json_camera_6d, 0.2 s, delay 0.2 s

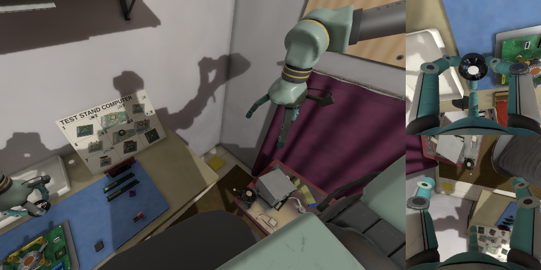R 220 -34 497, 0 70 71, -90 31 -31, 142, tips 0 -82 147, 71 41 147, -71 41 147. L -588 258 572, 0 70 71, 87 35 -34, 51, tips 0 33 146, 29 -17 146, -29 -17 146. Base. Camera 1475, 0 -70 -71
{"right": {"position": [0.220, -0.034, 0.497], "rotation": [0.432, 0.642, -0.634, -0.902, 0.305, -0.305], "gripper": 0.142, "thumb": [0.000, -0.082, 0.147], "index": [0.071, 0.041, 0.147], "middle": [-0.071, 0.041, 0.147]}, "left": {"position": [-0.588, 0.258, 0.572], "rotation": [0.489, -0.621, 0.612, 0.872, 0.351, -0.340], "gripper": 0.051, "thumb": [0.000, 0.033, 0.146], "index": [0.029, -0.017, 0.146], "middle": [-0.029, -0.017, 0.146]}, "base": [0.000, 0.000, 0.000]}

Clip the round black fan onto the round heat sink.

{"right": {"position": [0.220, -0.034, 0.496], "rotation": [0.432, 0.642, -0.634, -0.902, 0.306, -0.305], "gripper": 0.142, "thumb": [0.000, -0.082, 0.147], "index": [0.071, 0.041, 0.147], "middle": [-0.071, 0.041, 0.147]}, "left": {"position": [-0.554, 0.309, 0.496], "rotation": [-0.203, -0.697, 0.687, 0.979, -0.146, 0.141], "gripper": 0.035, "thumb": [0.000, 0.018, 0.141], "index": [0.011, -0.006, 0.139], "middle": [-0.011, -0.007, 0.139]}, "base": [0.000, 0.000, 0.000]}
